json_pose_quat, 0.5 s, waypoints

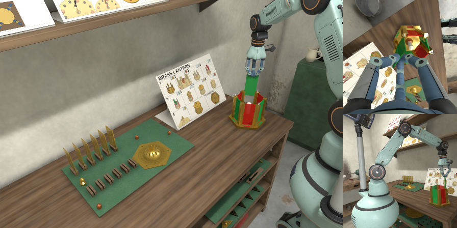R 477 -266 1049, 0 -2 -100, -54 84 -2, 0, tips 0 -8 146, 5 4 146, -6 5 145. Base. Camera -57 772 1587, 61 -54 -57, -69 -73 -5
{"arm": {"position": [0.477, -0.266, 1.049], "rotation": [0.003, 0.283, -0.959, 0.010], "gripper": 0.000, "thumb": [0.000, -0.008, 0.146], "index": [0.005, 0.004, 0.146], "middle": [-0.006, 0.005, 0.145]}, "base": [0.000, 0.000, 0.000]}

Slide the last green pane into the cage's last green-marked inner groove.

{"arm": {"position": [0.476, -0.266, 0.982], "rotation": [0.004, 0.276, -0.961, 0.013], "gripper": 0.018, "thumb": [0.000, 0.012, 0.133], "index": [-0.018, -0.011, 0.126], "middle": [0.016, -0.009, 0.127]}}
